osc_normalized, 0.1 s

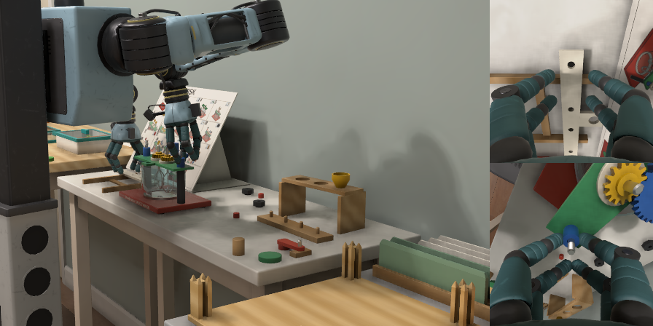R 345 -20 135, 8 -15 -98, 88 47 0, 14, tips 19 -15 131, 19 15 131, -19 7 128, -19 -6 128. L 465 402 35, 0 0 -100, 98 -19 0, 38, tips 18 27 131, 19 -27 131, -19 -27 131, -19 27 131. Base. Camera -755 -1329 430, 69 70 -18, 71 -70 0

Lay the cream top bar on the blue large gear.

[0.000, 0.000, 0.000, 0.000, 0.000, 0.000, 1.00, 0.000, 0.000, 0.000, 0.000, 0.011, 0.000, 0.000, 0.007, 0.001, 0.000, -0.007, 0.002, 0.002, -0.002, -0.011, 0.000, 0.000, 0.000, 0.48, 0.000, 0.019, 0.000, 0.000, -0.013, -0.006, 0.000, -0.013, -0.006, 0.000, 0.019, -0.006, 0.000, 0.000, 0.000]
